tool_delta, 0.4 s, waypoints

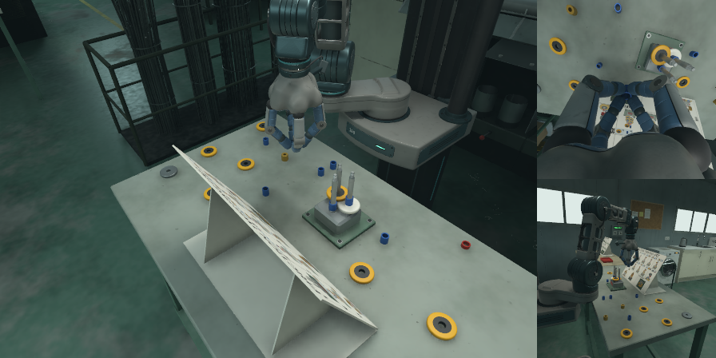R 29 448 640, -1 100 -1, 9 -1 -100, 12, tips 0 -16 155, 16 0 155, 0 15 155, -15 0 155. Base. Camera 1503, -4 65 76, 100 6 0

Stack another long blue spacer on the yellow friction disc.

R582533509500501497488t500514491i478500487m500475483r520500488 B500500500
